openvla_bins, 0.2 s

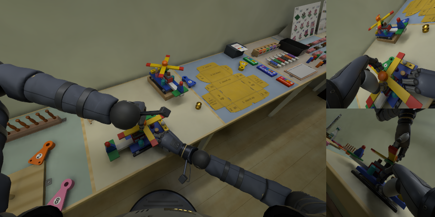R -42 158 628, -66 9 74, -55 -73 -40, 6, tips 16 40 123, 23 60 125, 6 62 125, -10 42 60, -21 40 55. L -86 53 549, 1 61 79, 9 79 -61, 38, tips 15 -20 124, 24 -73 125, 6 -73 125, -10 -40 66, -22 -40 59. Base. Head 0 52. Camera 622, 0 -62 -78

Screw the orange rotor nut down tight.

128 128 128 128 128 128 0 128 128 128 128 128 128 128 128 128 128 128 128 128 128 128 128 128 128 127 76 64 101 128 128 128 128 128 128 128 128 128 128 128 128 128 128 128 128 128 128 128 128
